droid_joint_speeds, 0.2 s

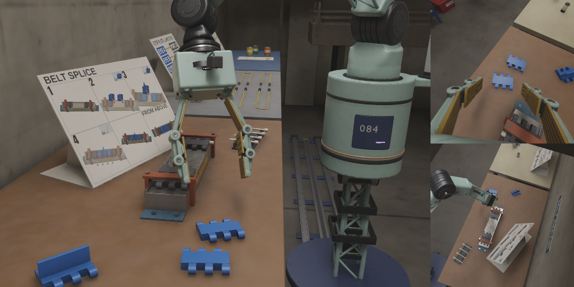R joints 41 46 104 61 31 62, 771 -442 114, 46 20 -86, 38 -92 -1, 110. Torso joints 221. Base. Camera 1524 -334 433, -94 -13 -32, -14 99 0

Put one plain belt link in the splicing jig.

[-0.01, 0.02, -0.02, 0.00, -0.01, 0.01, 0.38, 0.000, 0.000, 0.000, 0.00]
